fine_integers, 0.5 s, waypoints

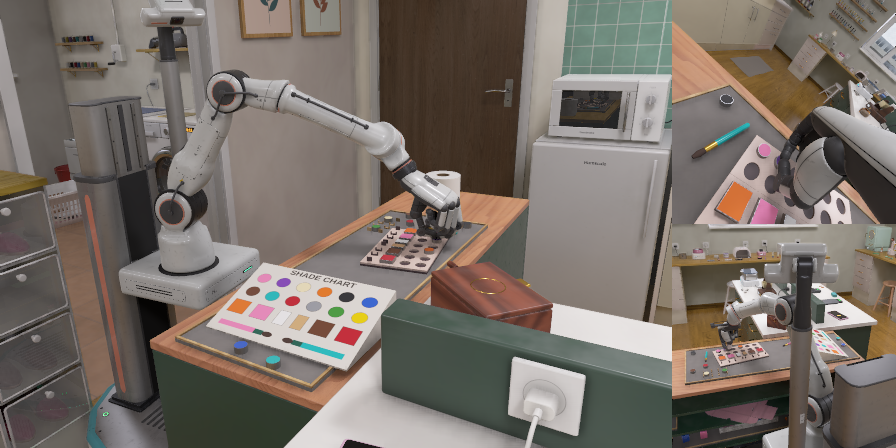R 739 185 22, 0 1 -100, 100 8 0, 0, tips 24 56 153, 27 74 155, 9 62 94, -14 58 84, -30 58 76. Base. Camera 1099 -1122 535, -42 85 -33, 90 43 -4
73878,18502,2211,-21236,-23041,-54,0,2444,5629,15342,2707,7408,15507,895,6158,9426,-1397,5786,8390,-3030,5762,7599,0,0,0

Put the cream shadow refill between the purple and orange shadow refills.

67066,23302,3231,-22215,-22229,15,1599,2441,4091,15502,2481,9242,15657,901,6223,10460,-1390,5752,9222,-3069,5637,8262,-6,-3,-2
